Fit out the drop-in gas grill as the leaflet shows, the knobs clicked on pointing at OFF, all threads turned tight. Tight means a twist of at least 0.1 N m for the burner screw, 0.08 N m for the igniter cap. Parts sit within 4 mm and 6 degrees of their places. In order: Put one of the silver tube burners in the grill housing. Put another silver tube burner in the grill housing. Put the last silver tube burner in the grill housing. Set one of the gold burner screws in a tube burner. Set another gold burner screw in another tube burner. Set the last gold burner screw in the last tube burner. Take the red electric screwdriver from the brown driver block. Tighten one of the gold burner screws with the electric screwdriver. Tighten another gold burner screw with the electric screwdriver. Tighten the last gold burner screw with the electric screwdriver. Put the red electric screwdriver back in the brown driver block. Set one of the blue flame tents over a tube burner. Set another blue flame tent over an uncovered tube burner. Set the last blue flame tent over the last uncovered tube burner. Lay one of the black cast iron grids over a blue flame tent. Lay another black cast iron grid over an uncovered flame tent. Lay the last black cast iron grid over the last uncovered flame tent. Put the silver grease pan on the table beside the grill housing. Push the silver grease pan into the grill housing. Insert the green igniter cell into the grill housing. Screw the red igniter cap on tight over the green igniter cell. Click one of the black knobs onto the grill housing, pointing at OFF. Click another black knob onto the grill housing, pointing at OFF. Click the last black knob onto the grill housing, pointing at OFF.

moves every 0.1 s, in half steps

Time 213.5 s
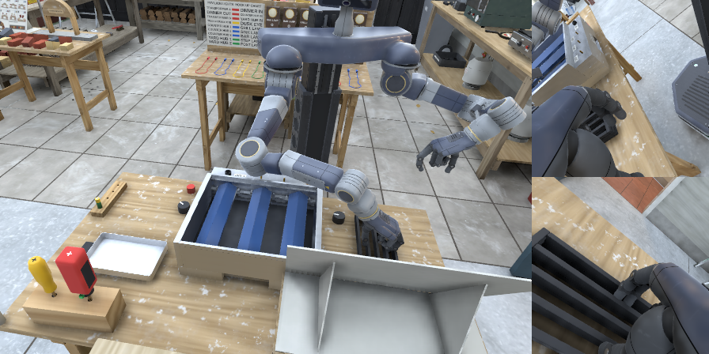C537 R588678412500600500599500486052t515514625i523581625m506581625r491541558l479540553e497635454 L639646463500600500599500486066t515494625i524413626m506413625r490460566l479461560e690622521

R499386502
R493376504r499501498l500501499e497438479
R474386505e485442486
R448406503e469458498
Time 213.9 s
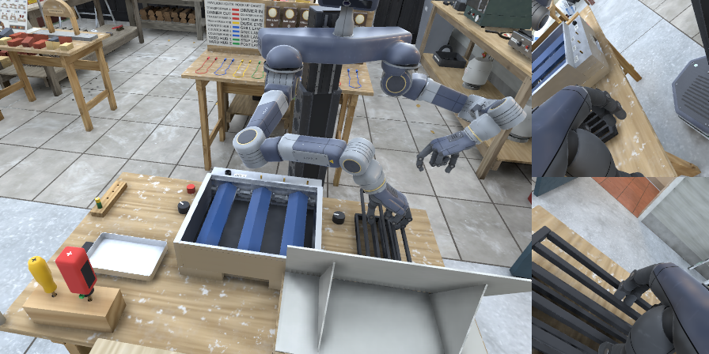C537 R586654412500600499599500486052t515514625i523581625m506581625r490541557l479541551e495623451 L639645463500600500599500486066t515494625i524413626m506413625r490460566l479461560e690622521

R421438502r500502499l500501499e451482514
R400466503e437498527
R391486504e433508536
R393494505e438512539
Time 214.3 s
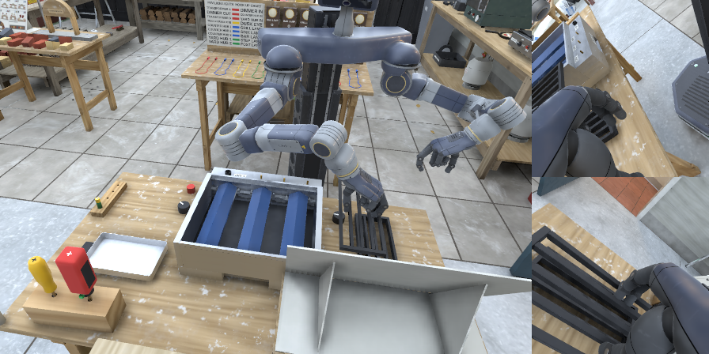C537 R569646412500600500599500486052t515514625i523581625m506581625r490543556l478542551e481622456 L639645463500600500599500486066t515494625i524413626m506413625r490460566l479461560e690622521

R393496505e444514541
R395496505e448510542
R396496503e451508543
R396498503e456504542
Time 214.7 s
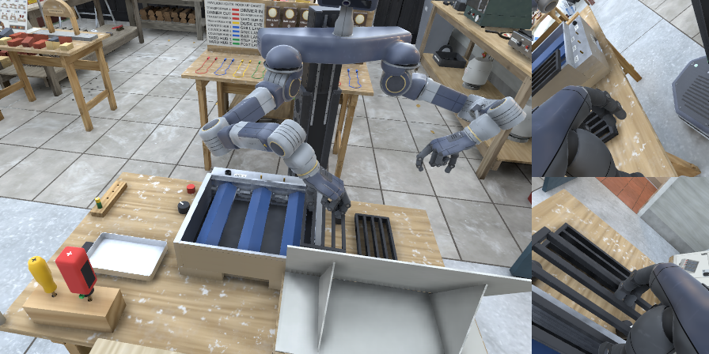C537 R542647413501600499599499486052t515514625i523581625m506581625r490543556l478542551e469626467 L638645463500600500599500486066t515494625i524413626m506413625r490460566l479461560e690622521

R404506504e465508538
R420514504e474512535
R455510505e487506519
R487498503
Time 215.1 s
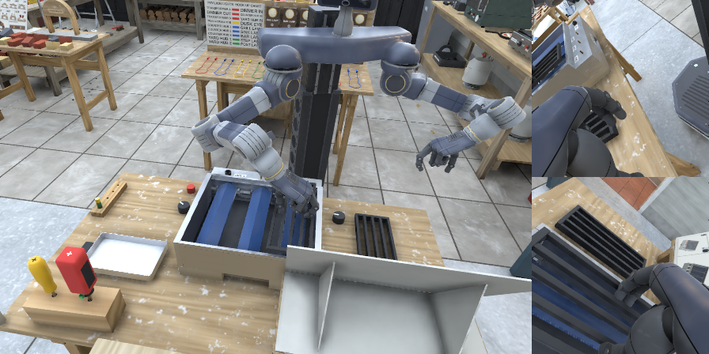C537 R525650413501600500599499486052t515514625i523581625m506580625r490543556l478542551e463628475 L638645463500600500599500486066t515494625i524413626m506413625r490460566l479461560e690622521

hold
R503492503
hold
hold
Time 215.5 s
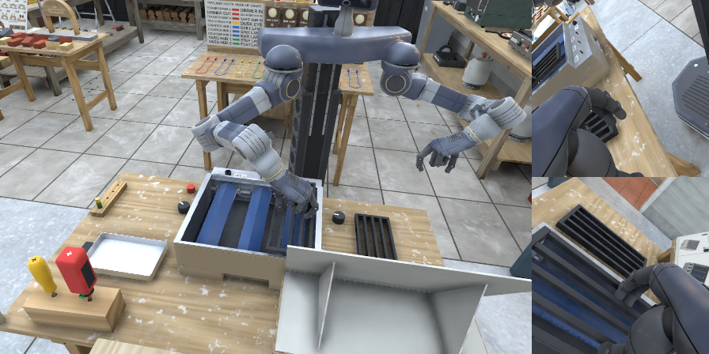C537 R525650413500600500599500486052t515514625i523581625m506581625r490543556l478542551e463628474 L638646463500600500599500486066t515494625i524413626m506413625r490460566l479461560e690622521

R501492504
R503492505
hold
hold
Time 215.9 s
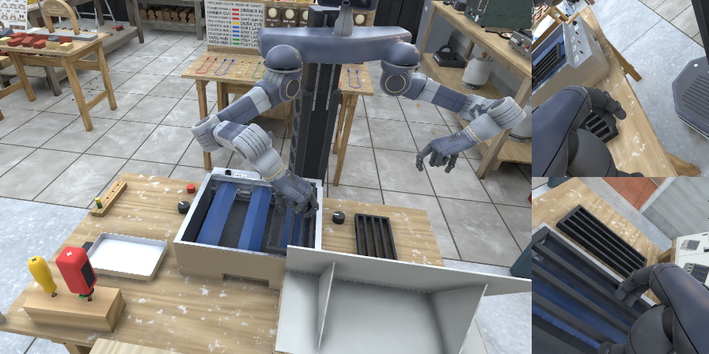C537 R525650413500600500599500486052t515514625i523581625m506581625r490543556l478542551e463628474 L638646463500600500599500486066t515494625i524413626m506413625r490460566l479461560e690622521

hold
R503494505498500501500
R505494503496500501500
R505494503494498500500
R503494503494498500500
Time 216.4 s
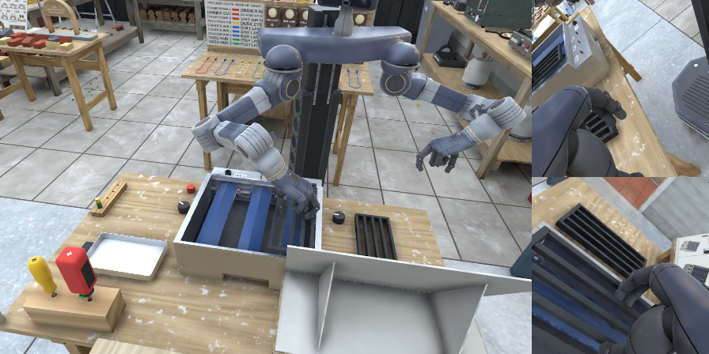C537 R526650413500600497599500487052t515514625i523581625m506580625r490543556l478542551e463629475 L638645463500600500599500486066t515494625i524413626m506413625r490460566l479461560e690622521

R503496505494500500500
R503500505494500500500
R500502506
R500502508
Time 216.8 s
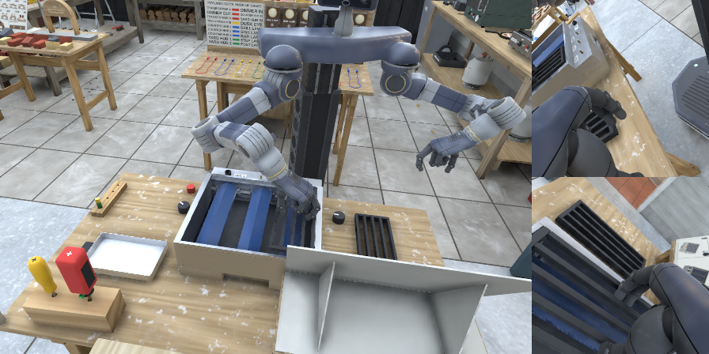C537 R527652413499600493599500487052t515514625i523581625m506581625r490543556l478542551e462630476 L638645463500600500599500486066t515494625i524413626m506413625r490460566l479461560e690622521

R500502506502500499500
R501504502506500500500
R504506501506500500500
R506504500506500500500
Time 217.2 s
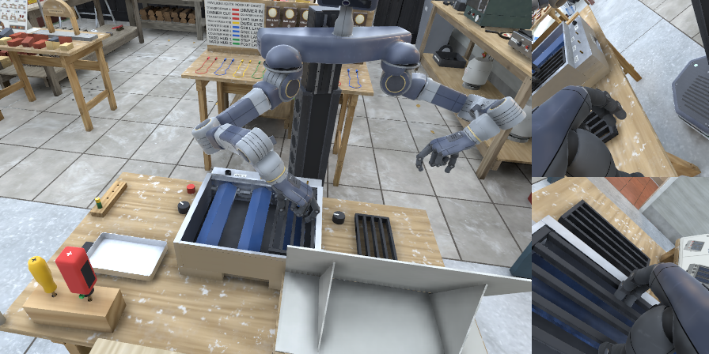C537 R527654414500600497599500487052t515514625i523581625m506581625r490543556l478542551e463631476 L638645463500600500599500486066t515494625i524413626m506413625r490460566l479461560e690622521

R504500501
R501496502
hold
hold
R501500502t501521497i500490499m500489498
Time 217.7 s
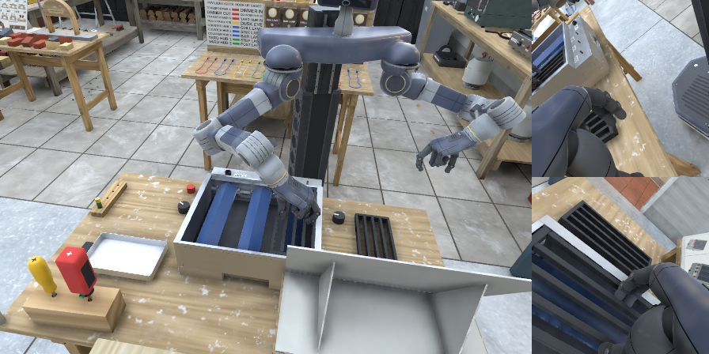C537 R527655414500600499599500487052t515514625i523581625m506580625r490543556l478542551e463632475 L638645463500600500599500486066t515494625i524413626m506413625r490460566l479461560e690622521

Rt500499500i500499500m500499500
Rt500499500i500502500m500502500
R499500504t500498500i500503500m500503500
Rt500498500i500504500m500505500
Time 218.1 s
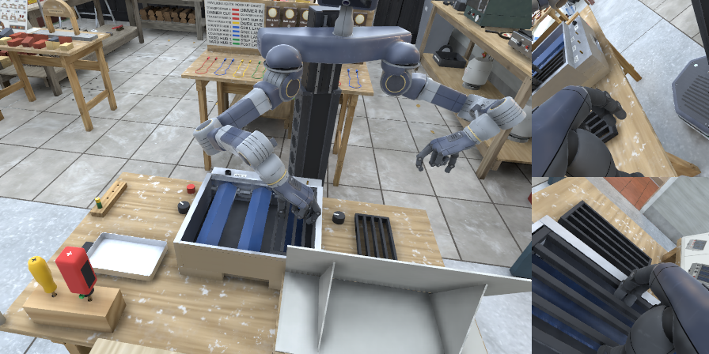C537 R527655414500600498599499487056t515511625i523583625m506581625r490543556l478542551e463632475 L638646463500600500599500486066t515494625i524413626m506413625r490460566l479461560e690622521

hold
Ri500501500m500504500
Rt500503500i500498500m500499500r500497510l501497509
R501492502t501509499i500495500m500496500r500497509l501497508
R501478502t501516498i500492500m500493499r500499504l500499504
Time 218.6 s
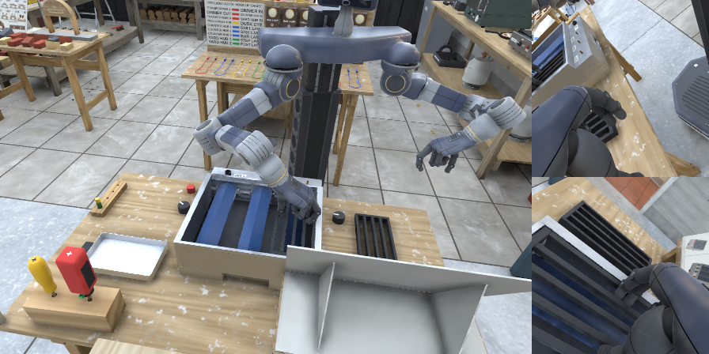C537 R527655414500600499599500487057t515511625i523584625m506582625r490541561l479540555e463631475 L638646463500600500599500486066t515494625i524413626m506413625r490460566l479461560e690622521

R499462502t501517498i500493500m500491499r500500497l500500498e497476489
R499450502t500509499m500496499r500500497e495466486
R499458502t499488501i501504500m501506501r500500502l501499503
R501478502r500501504
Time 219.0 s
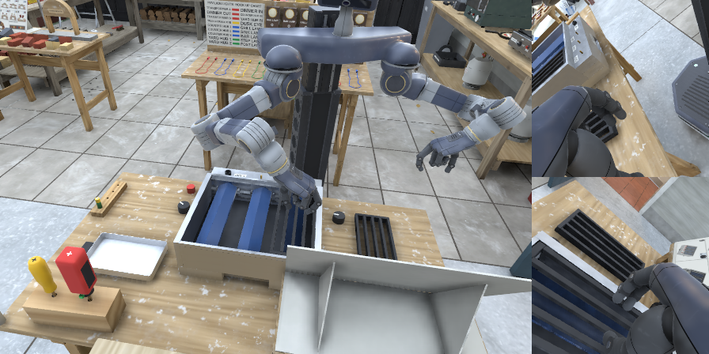C537 R527646414500600498599500487039t515523623i523577625m506577624r490540561l479539556e463626473 L638645463500600500599500486066t515494625i524413626m506413625r490460566l479461560e690622521

Rl500501503
Ri500502500r500500502l500500501
hold
Rr500499501
R499500502
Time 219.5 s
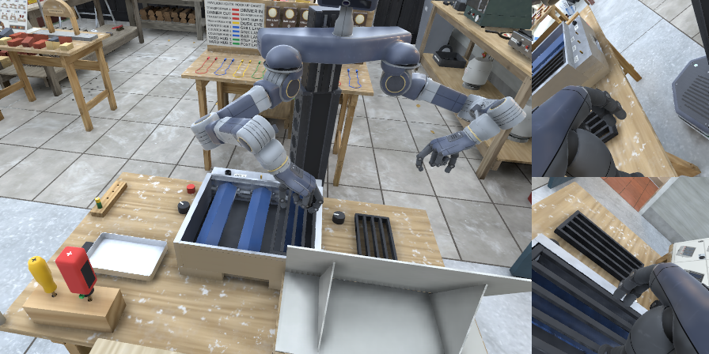C537 R527645414500600499599500487056t515512624i524582625m507582625r490540566l479539559e463626473 L638645463500600500599500486066t515494625i524413626m506413625r490460566l479461560e690622521

R498500499
hold
hold
hold
R547498502t500499500i500501500m500501500
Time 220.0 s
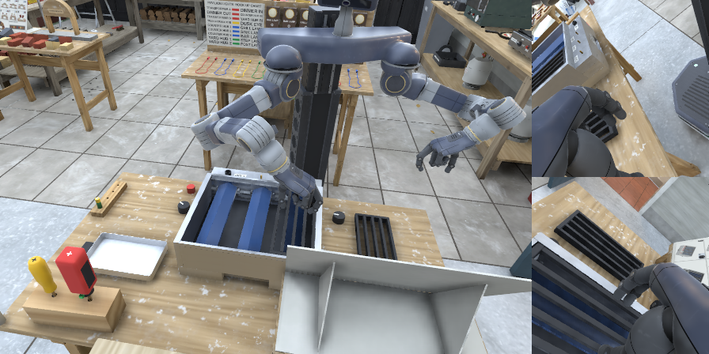C537 R527646413500600499599500487056t515511624i524582625m507582625r490540566l479539559e463626473 L638646463500600500599500486066t515494625i524413626m506413625r490460566l479461560e690622521

R593498500
R610500498e546492452
R610498500e548486453
R607498501e554484452
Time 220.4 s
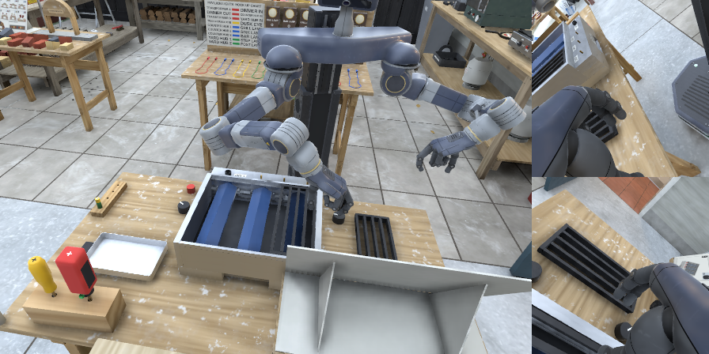C537 R550646413500600499599500487057t515511624i524583625m507583625r490540566l479539559e472624463 L639646463500600500599500486066t515494625i524413626m506413625r490460566l479461560e690622521

R606498499501502498500e560486454
R606500499e565490457
R605504501e568488460
R599520499
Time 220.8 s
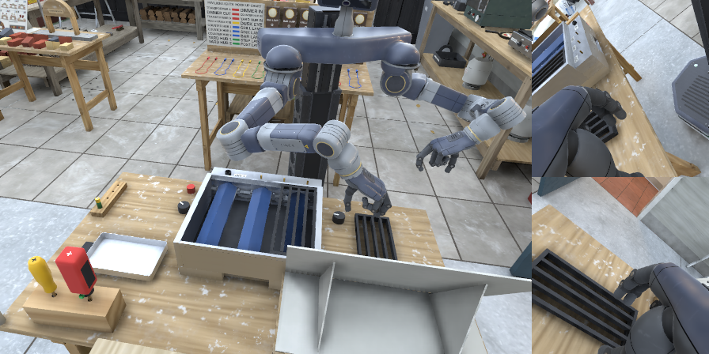C537 R570646413500600500599500486057t515511624i524583625m507583625r490540566l479539559e486621453 L638645463500600500599500486066t515494625i524413626m506413625r490460566l479461560e690622521

R587542500
R562564502
R535578501
R512584501500502500500e510538509
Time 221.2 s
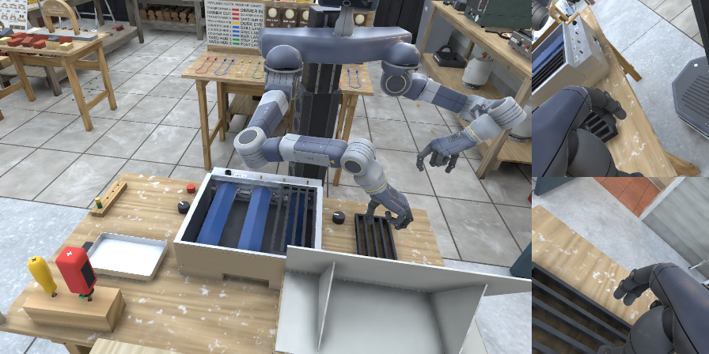C537 R588657412500600500599500486057t515511624i524583625m507583625r490540566l479539559e497626451 L639646463500600500599500486066t515494625i524413626m506413625r490460566l479461560e690622521

R500580500e501536513
R498550501e499526510
hold
hold
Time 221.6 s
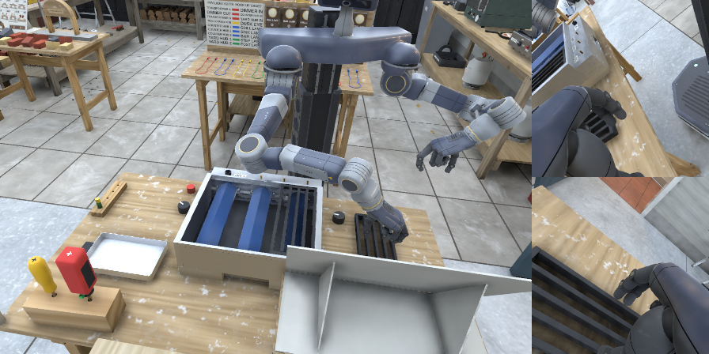C537 R589671412500600500599500485057t515511624i524583625m507583625r490540566l479539559e497631453 L638645463500600500599500486066t515494625i524413626m506413625r490460566l479461560e690622521

hold
R501528502
R503554505
R501548504
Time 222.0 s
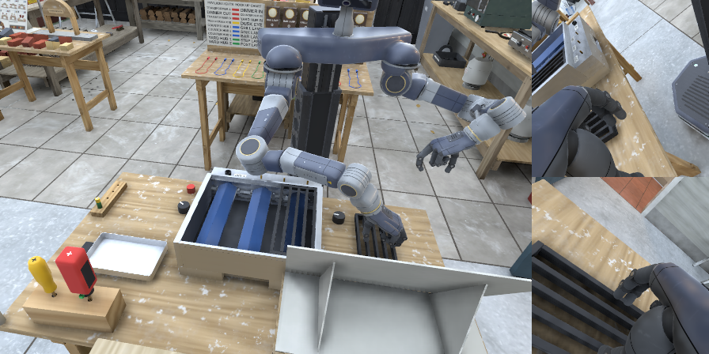C537 R589677413500600500599500485057t515511624i524583625m507583625r490540566l479539559e498634454 L639646463500600500599500486066t515494625i524413626m506413625r490460566l479461560e690622521

R499528502
R499522502
R499520502
R498512501
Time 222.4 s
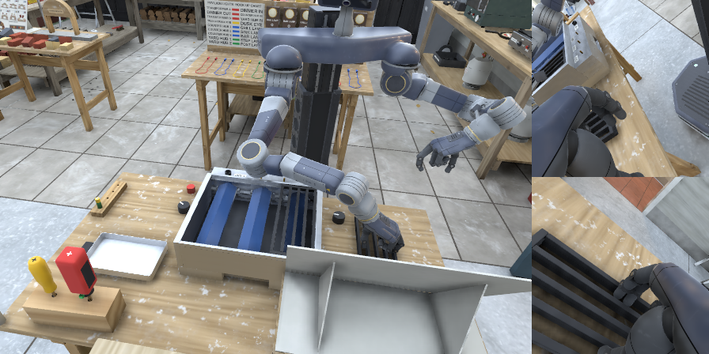C537 R589682413500600500599500485057t514510624i524583625m507581625r490540566l479539559e498637455 L638645463500600500599500486066t515494625i524413626m506413625r490460566l479461560e690622521

Rt501501500
hold
Rm499502501
Rt500505500i500496500
Rt500501500i500495500m500501501
Ri500495500m500501501
R499506502501500502500t501508500i499497500m500497501
Rt501524497i499491499m499491499r500500498l500501498
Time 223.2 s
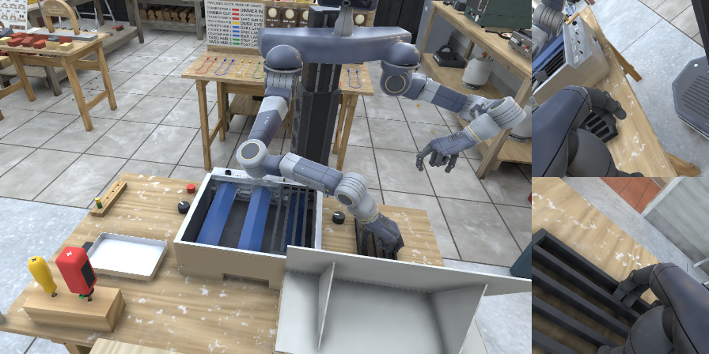C537 R589682413501600499599499485055t515510624i524580626m507580625r490540566l479539559e498638456 L638646463500600500599500486066t515494625i524413626m506413625r490460566l479461560e690622521

Rt503538491i498484497m499485496r500500497l501500497
Rt503541489i498482497m499483496
Rt504541488i499480496m500482495r500500497l501501497
Rr500500497l501500497
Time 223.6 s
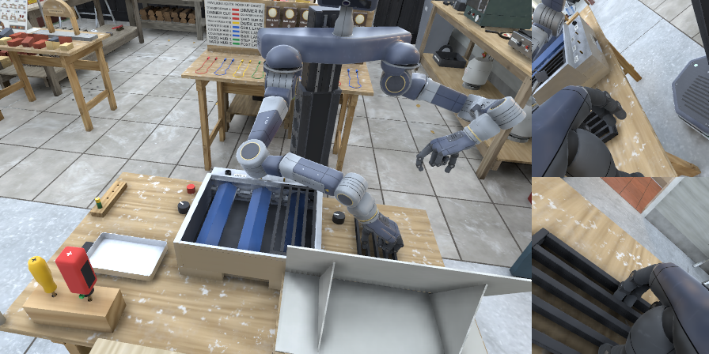C537 R589682413501600499599499485052t515513624i523579625m506580624r490540563l479539557e498638456 L638645463500600500599500486066t515494625i524413626m506413625r490460566l479461560e690622521

hold
Rr500500497l500500498
R499498502
R499462502e499474487
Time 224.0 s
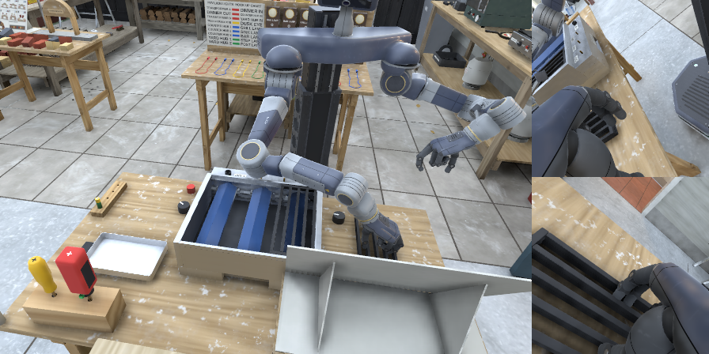C537 R589682413501600499599499485052t515513624i524579625m507580624r491540559l479539553e498638455 L638645463500600500599500486066t515494625i524413626m506413625r490460566l479461560e690622521

R499420502m499481495r500501498l500501498e497456481
R499388502e500446477
R497376505e501446480
R488380505r499501499l500501499e499442481
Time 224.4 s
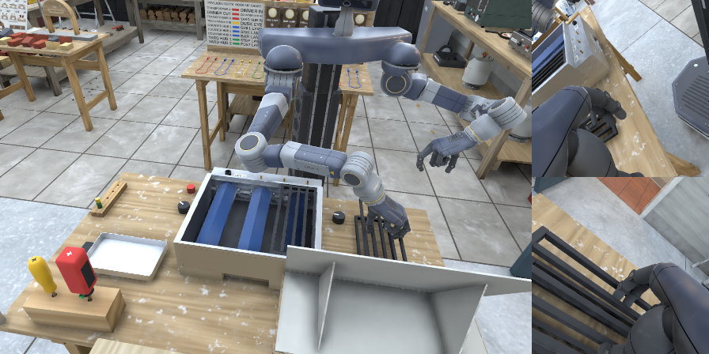C537 R589663413500600500599500485052t515513624i525580625m507580625r491541557l479540551e497628451 L639645463500600500599500486066t515494625i524413626m506413625r490460566l479461560e690622521

R477392502e489448489
R450414503e468466502
R422436506r500501499l500501500e449478513
R403464507e438496525
